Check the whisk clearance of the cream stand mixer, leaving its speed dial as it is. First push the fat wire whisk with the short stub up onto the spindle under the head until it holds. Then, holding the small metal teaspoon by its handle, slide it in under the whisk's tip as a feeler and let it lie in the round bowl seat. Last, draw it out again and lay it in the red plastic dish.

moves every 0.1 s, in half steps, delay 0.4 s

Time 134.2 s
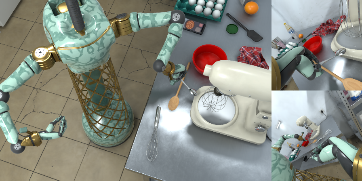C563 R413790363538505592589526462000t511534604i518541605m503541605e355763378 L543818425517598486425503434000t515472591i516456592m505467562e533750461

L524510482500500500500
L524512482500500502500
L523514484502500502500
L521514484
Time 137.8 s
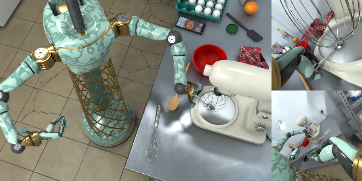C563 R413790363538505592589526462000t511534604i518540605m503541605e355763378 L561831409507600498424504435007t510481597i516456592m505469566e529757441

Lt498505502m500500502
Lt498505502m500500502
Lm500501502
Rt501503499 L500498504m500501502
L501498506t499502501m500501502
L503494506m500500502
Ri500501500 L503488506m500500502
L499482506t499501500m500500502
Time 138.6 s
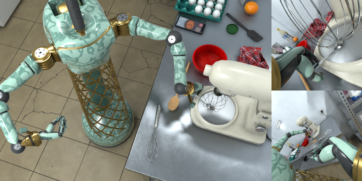C563 R413790363538505592589526462000t511534604i519540605m503541605e355763378 L561831409507600498424504435015t506491602i516456592m505470571e529757441

L495478507m500500502
L495478507m500500502
L495484507t500501500m500500502
L496492504
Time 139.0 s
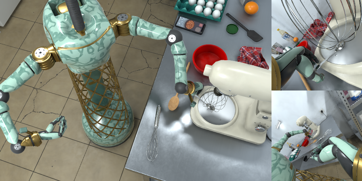C563 R413790363538505592589526462000t511534604i519540605m503541605e355763378 L562829410507600498424504435017t505492603i516456592m505471573e530756442

Lm499500502
L500498502
Lm500500502
Lt504503500i499491500m500497493
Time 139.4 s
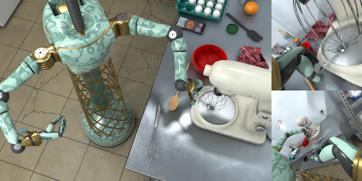C563 R413790363538505592589526462000t511534604i519540605m503541605e355763378 L561825410507600498424504435017t505493603i516456592m505471575e530754444

L498500504t507500494i499489499m501492486
Lt508496488
Lt505494489i499495500
Lt502493492
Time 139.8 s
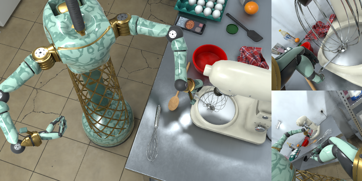C563 R413790363538505592589526462000t511534604i519540605m503541605e355763378 L561825410507600498424504435017t505493603i516456592m505471577e530753444

Lt501492497
Lt501490499i500501500
Lt500494499i501506498m500500499
Lt500498500i500500499
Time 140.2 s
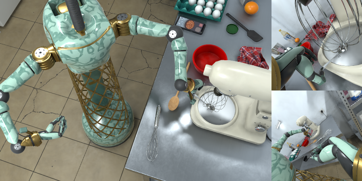C563 R413790363538505592589526462000t511534604i519540605m503541605e355763378 L561825410507600498424504435022t513489592i515445591m506463563e530753444

Lt501497500i500499500
Lt501497500
Lt501495498i501505498
Lt501488495i502513494m500500498
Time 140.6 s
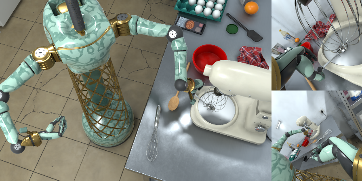C563 R413790363538505592589526462000t511534604i519540605m503541605e355763378 L561825410507600498424504435012t514480590i515448591m506463562e530753444

Lt500499501i500499501m500500501
Lt500502502
Lt499507503i498490504
L498502502500496500500
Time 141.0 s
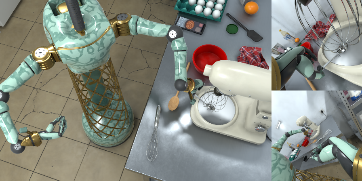C563 R413790363538505592589526462000t511534604i519540605m503541605e355763378 L561825410507600498424504435008t514476590i515448590m506463562e530753444

L498504500500494500500
L498508498500492502500t500501500
Ri500501500 L498510496500490502500
L498508496500492500500
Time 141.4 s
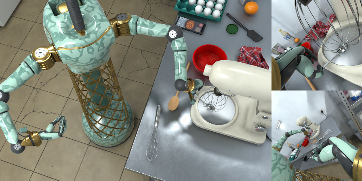C563 R413790363538505592589526462000t511534604i519540605m503541605e355763378 L561825410507600498425504434010t514476591i515445592m506463563e530754443

L498506498500494500500
hold
hold
hold
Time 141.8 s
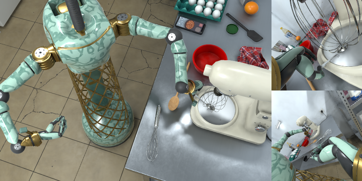C563 R413790363538505592589526462000t511534604i519540605m503541605e355763378 L561827409506600499429503429012t514478591i514444592m506463563e529756440

hold
hold
L501500506
hold
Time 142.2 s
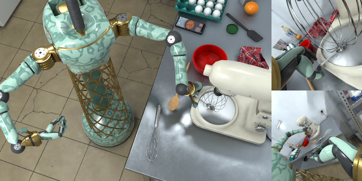C563 R413790363538505592589526462000t511534604i518540605m503541605e355763378 L561827409506600499430503428012t514478591i514444592m506463563e529756439

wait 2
L498502502
L498506502
L498510502
L498512502
L498510502
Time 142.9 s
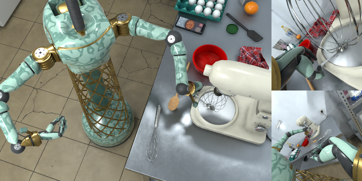C563 R413790363538505592589526462000t511534604i518540605m503541605e355763378 L561827409506600499430503428012t514478591i514444592m506463563e529756440

Ri500502500 L498508504
hold
L498502504
hold
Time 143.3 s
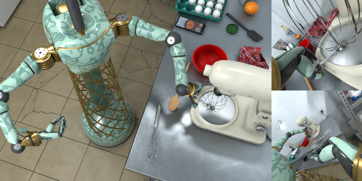C563 R413790363538505592589526462000t511534604i518540605m503541605e355763378 L561830409506600499430503428012t514478591i514444592m506463563e529757439

hold
Lt501496500i501505500
Lt501495500
Li501506500
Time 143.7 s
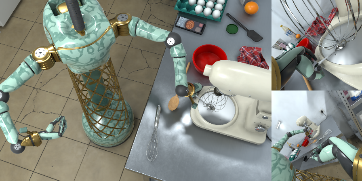C563 R413790363538505592589526462000t511534604i518540605m503541605e355763378 L561831409506600499430503428012t514478591i514444592m506463563e528758439

Lt500497500i501506500
Li501505500
Rt500502499 Lt500498500i501506500
Li500505499
Lt500497499i500503499
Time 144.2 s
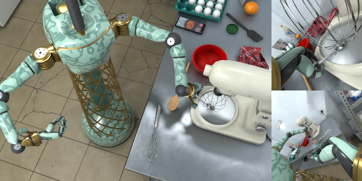C563 R413790363538505592589526462000t511534604i518540605m503541605e355763378 L561831409506600499430503428004t515473591i515450592m506463563e528758439

Lt500499498i500502498m500500499
Lt500497497i501503497m500500497
Rt501503499 Lt500497498i501504497
Lt500495498i501506497m500500497
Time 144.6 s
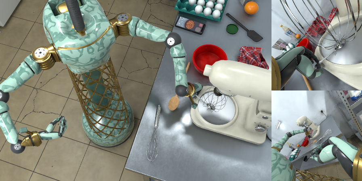C563 R413790363538505592589526462000t511534603i518540605m503541605e355763378 L561830409506600499430503428000t515472591i516455592m506463563e528758439

Lm500500497
hold
Lt500495499i501507496m500500497
Lt500497499i501505497
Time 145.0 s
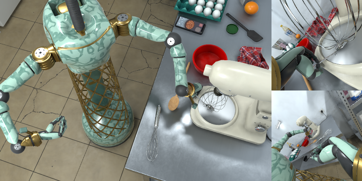C563 R413790363538505592589526462000t511534603i518540605m503541605e355763378 L561831409506600499430503428000t515471589i516455591m506463560e528758439

Lt500499500i500502499m500500501
Lt500501500i500499500
Ri500501500 Lt500503500i500498500
Lt500504500i500496499
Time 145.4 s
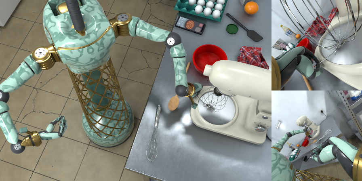C563 R413790363538505592589526462000t511534603i518540605m503541605e355763378 L561831409506600499430503428000t515470589i516455592m506463556e528758439

Lt500505500i500495499
Lt500505501i499493500m500500502
Lt500502501m500500503
Lt500500501
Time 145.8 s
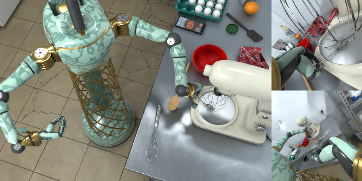C563 R413790363538505592589526462000t511534603i518540605m503541605e355763378 L561830409506600499430503428001t515472589i516453592m506463558e528758439

Lt500499501i500499500m500500502
hold
hold
hold
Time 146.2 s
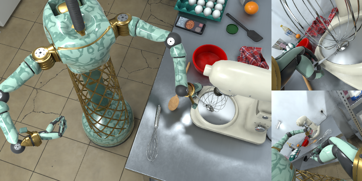C563 R413790363538505592589526462000t511534603i518540605m503541605e355763378 L561831409506600499430503428008t515475590i515447592m506463561e528758439

L498498502
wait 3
Lt500495500i500505500m499500501
hold
Lt500496500i501506500
Lt500498500i501506500
Lt500498500i501506499
Lt500503500i500501499
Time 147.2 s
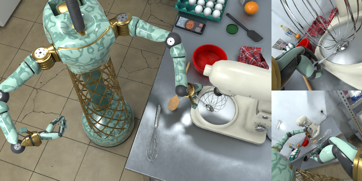C563 R413790363538505592589526462000t511534603i518540605m503541605e355763378 L561830409506600499430503428003t515472590i515450592m505463562e528758438

Lt500499499i500503498m500500499
Lt501496497i501505497m500500497
hold
Lt500494498i501506497m500500497
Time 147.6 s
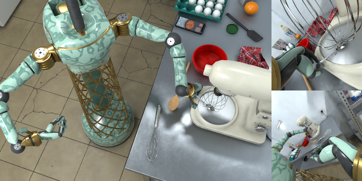C563 R413790363538505592589526462000t511534603i518540605m503541605e355763378 L561830409506600499430503428000t515471591i516454592m505463562e528758438

Li501507496m500500497
Lt500493497
Li502508495m500500497
L498498504t501492496
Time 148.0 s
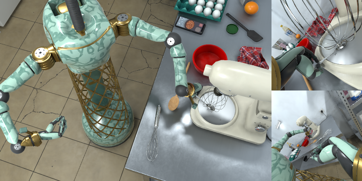C563 R413790363538505592589526462000t511534603i518540605m503541605e355763378 L561830409506600499430503428000t515471590i516454592m505463559e528758438

Lm501500498
L496496504m501500498
L495494507m500500498
L493492511502500500500
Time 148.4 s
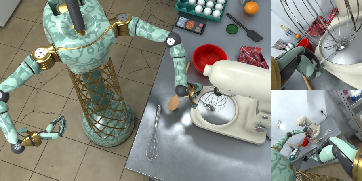C563 R413790363538505592589526462000t511534603i518540605m503541605e355763378 L561830409506600499430503428000t515471591i519455592m505463556e528758439

L489488513502500502500t500494497i498505498m500499498
L485486514502500504500
L483486514505500506500t501494498
L483484516505498506500t501493498
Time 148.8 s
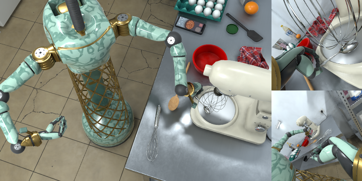C563 R413790363538505592589526462000t511534603i518541605m503541605e355763378 L560829410506600499430504428000t515467589i519459589m505463554e529757439

L483482516507498505500
L489488511504500504500t501493497
Lt501495498i497502499m500499499
Lt501499499i497499500m500499500
